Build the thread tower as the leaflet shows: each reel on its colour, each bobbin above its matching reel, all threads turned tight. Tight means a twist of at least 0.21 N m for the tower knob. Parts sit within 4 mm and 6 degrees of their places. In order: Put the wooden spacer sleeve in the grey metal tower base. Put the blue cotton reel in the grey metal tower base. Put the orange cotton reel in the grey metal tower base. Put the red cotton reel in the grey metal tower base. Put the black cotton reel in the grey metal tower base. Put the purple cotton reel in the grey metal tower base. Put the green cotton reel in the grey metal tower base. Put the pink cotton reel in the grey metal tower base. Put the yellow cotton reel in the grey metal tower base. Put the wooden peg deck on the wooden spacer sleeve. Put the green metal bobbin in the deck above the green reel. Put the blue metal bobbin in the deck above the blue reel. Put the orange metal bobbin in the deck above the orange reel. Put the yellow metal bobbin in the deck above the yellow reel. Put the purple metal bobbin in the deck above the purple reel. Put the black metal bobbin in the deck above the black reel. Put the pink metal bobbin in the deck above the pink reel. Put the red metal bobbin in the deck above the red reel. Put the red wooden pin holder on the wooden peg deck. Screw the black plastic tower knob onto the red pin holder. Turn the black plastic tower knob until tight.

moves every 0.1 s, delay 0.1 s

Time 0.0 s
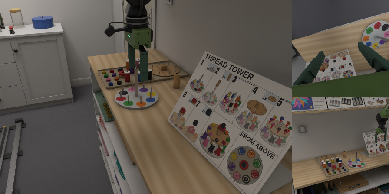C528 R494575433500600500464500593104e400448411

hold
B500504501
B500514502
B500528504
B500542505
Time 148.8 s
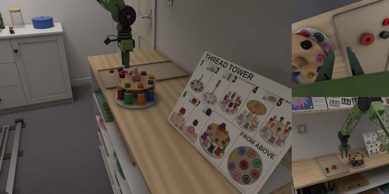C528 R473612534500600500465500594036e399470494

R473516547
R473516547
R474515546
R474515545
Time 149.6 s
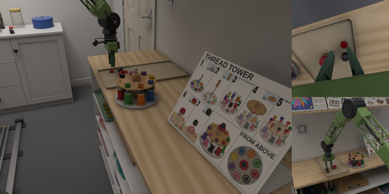C528 R452626571500600500465500594036e392480519

R499508503
hold
hold
R500500499
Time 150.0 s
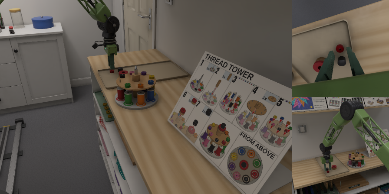C528 R451629572500600500465500594036e393481520

hold
hold
R500504500
R500508500
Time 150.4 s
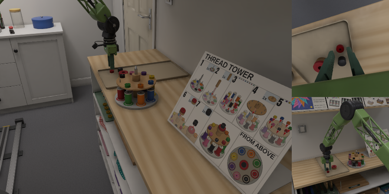C528 R451629572500600500465500594036e393481520

R500513500
R500514499
R500512500
R500507500
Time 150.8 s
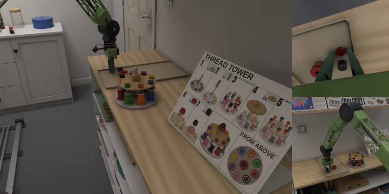C528 R451635572500600500465500594036e395484521

hold
hold
R500500500500500500464
hold
hold
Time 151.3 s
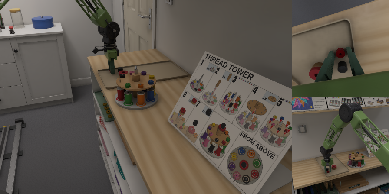C528 R451635572500600500465500594032e395485522

hold
hold
hold
R501499500
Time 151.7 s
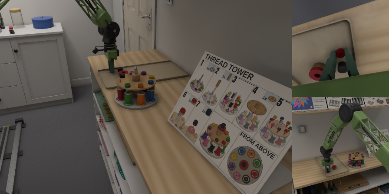C528 R451635572500600500465500594024e395485522

R501495497
R501489492
R503483479
R505481465
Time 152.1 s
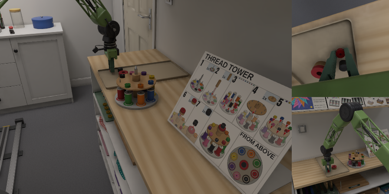C528 R452632569500600500465500594024e394481518

R507480455
R508480450
R509480449
R510481448
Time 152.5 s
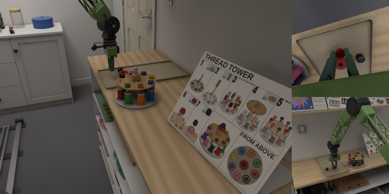C528 R455624549500600500465500594024e394471503

R510481448
R511482449
R511481449
R513482449
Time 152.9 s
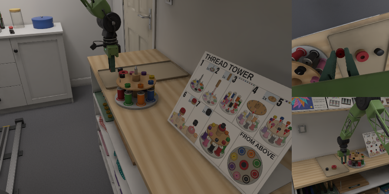C528 R460615527500600500464500593024e394464487

R514482449
R516483450
R518485451
R519488455
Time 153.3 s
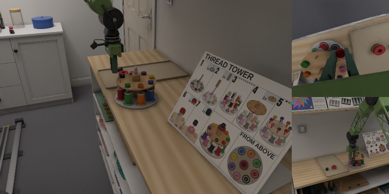C528 R466607505500600500465500593024e394459473

R517494467
R512499479
R507504491
R502504497
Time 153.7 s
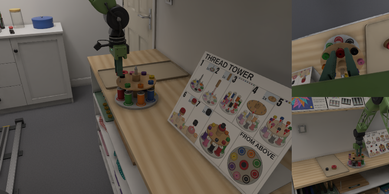C528 R472606492500600500464500593024e397459467

R500503500
R500502500
hold
hold
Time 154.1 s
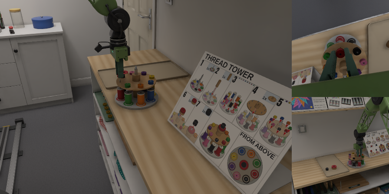C528 R473607492500600500465500593024e397459467

hold
R499504500
R499509500
R500511500
R500510500
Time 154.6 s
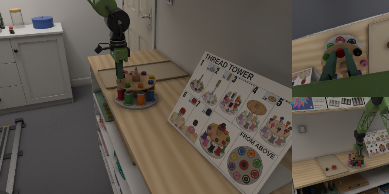C528 R473609492500600500465500594024e399461467

R500509500
R500508500
R500505500
hold
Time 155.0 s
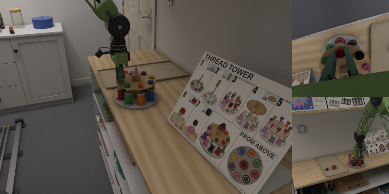C528 R473613492500600500465500594024e401462468

hold
R500500500500500500512
hold
hold
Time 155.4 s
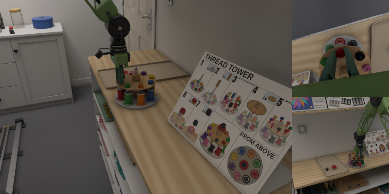C528 R473613492500600500465500594033e401462468

hold
R500499500
R500493500
R500487501
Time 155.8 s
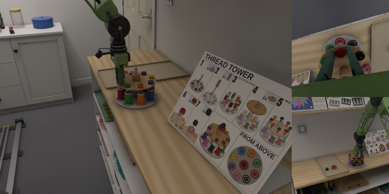C528 R473612492500600500465500594036e400462468

R499481506
R499480513
R499485523
R499491532500500500532
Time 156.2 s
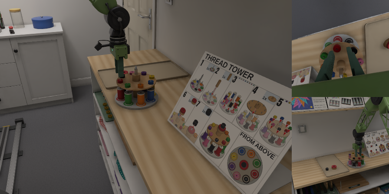C528 R472604497500600500465500594036e396459470

R498499542
R498504547
R498509550
R497511550
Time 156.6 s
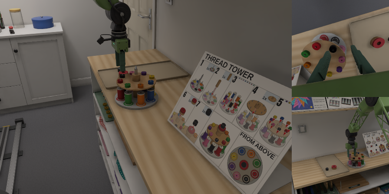C528 R471605517500600500465500594068e396463481

R497513550
R498515549
R498516549
R498517548
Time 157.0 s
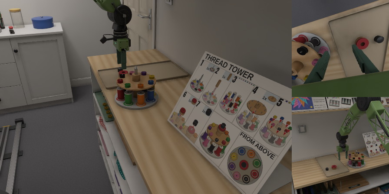C528 R470611538500600499465500594068e398470495

R498519546
R497520540
R498519528
R499517516
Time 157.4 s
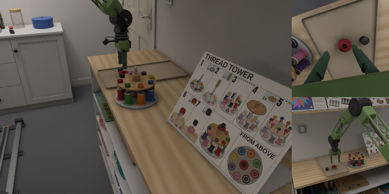C528 R469620556500600499465500594068e400478507

R500511506
R500507502
R500503500
hold
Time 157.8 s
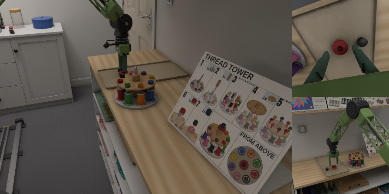C528 R469624557500600500465500594068e401481509

hold
R501505500
R501512500
R501519500
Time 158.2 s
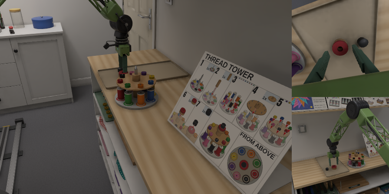C528 R469626557500600500465500594068e402482509

R500521500
R500517500
R500510500
R500504500
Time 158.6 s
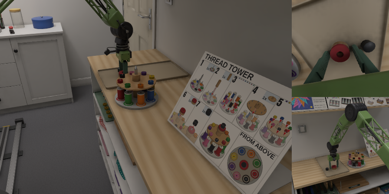C528 R470633557500600500465500594068e405486511

hold
hold
R500500499500500500460
R500500500500500500460
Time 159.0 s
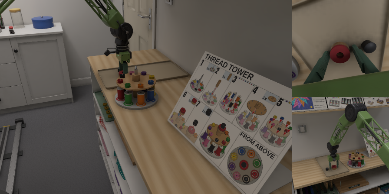C528 R470634557500600500465500594066e405486511

R500500500500500500460
R499500500500500500460
R500500500500500500490
R500500500500500500490
